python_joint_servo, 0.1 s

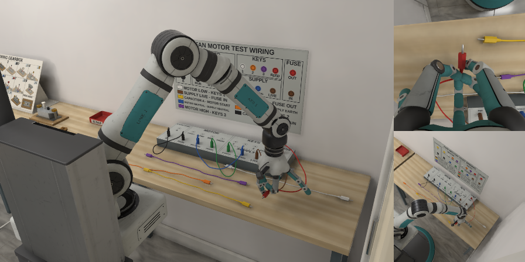R joints 37 31 106 0 43 -68, 477 -313 56, 0 0 -100, 86 51 0, 0, tips 0 -5 133, 20 -6 151, 5 4 134, -5 4 134, -111 -36 130. Torso joints 604. Base. Camera -489 -626 814, 75 47 -46, 50 -86 -5
arm.servo_j([0.645, 0.532, 1.851, 0.002, 0.753, -1.186])
arm.gripper.move(0.000)
arm.move_thumb(0.000, -0.005, 0.133)
arm.move_index(0.020, -0.006, 0.151)
arm.move_middle(0.005, 0.004, 0.134)
arm.move_ring(-0.005, 0.004, 0.134)
arm.move_little(-0.111, -0.036, 0.130)
torso.move(0.604)
base.move(0.000, 0.000, 0.000)

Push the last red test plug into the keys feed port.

arm.gripper.move(0.008)
arm.move_thumb(0.000, 0.012, 0.116)
arm.move_index(0.007, -0.003, 0.146)
arm.move_middle(-0.007, -0.010, 0.118)
arm.move_ring(0.007, -0.010, 0.118)
arm.move_little(-0.112, -0.036, 0.130)
